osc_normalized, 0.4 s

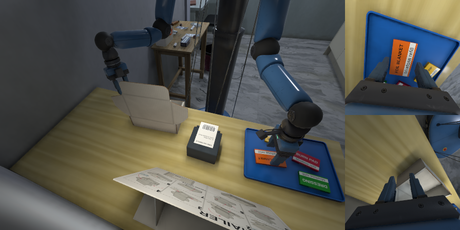R 539 -208 145, 9 22 -97, -97 23 -4, 36. L 399 474 48, 0 0 -100, -89 -45 1, 67. Base. Camera 849 394 635, -48 -46 -75, -62 78 -7

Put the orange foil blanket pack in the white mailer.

[0.002, 0.000, -0.002, 0.000, 0.000, 0.000, 0.23, 0.006, 0.005, -0.160, 0.013, -0.009, 0.000, -0.43, 0.000, 0.000, 0.000]
